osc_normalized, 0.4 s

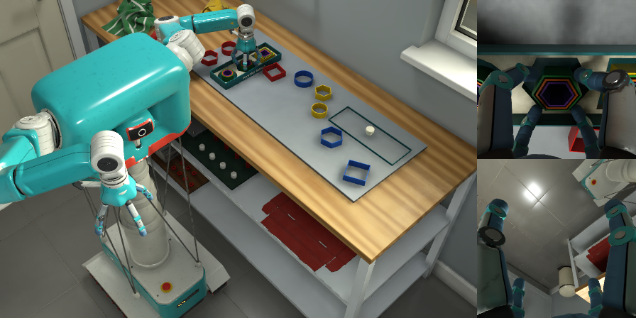R 431 -241 387, 0 0 -100, 0 100 0, 126, tips 0 -73 123, 72 0 123, 0 72 123, -72 0 123. L -103 643 45, 1 0 -100, -67 74 0, 57, tips 0 35 123, 35 0 123, 0 -35 123, -35 0 123. Base. Camera 1206 -560 1459, -50 44 -75, 67 74 -2

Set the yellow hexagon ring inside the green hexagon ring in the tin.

[0.000, 0.000, 0.000, 0.000, 0.000, 0.000, -1.00, 0.000, 0.000, 0.000, 0.000, 0.000, 0.000, 0.000, 0.000, 0.000, 0.000, 0.000, 0.000, 0.225, 0.067, 0.168, 0.001, 0.000, -0.049, -0.12, 0.000, 0.045, 0.000, 0.039, 0.000, 0.000, 0.000, -0.038, 0.000, -0.038, 0.000, 0.000, 0.000, 0.000, 0.000]
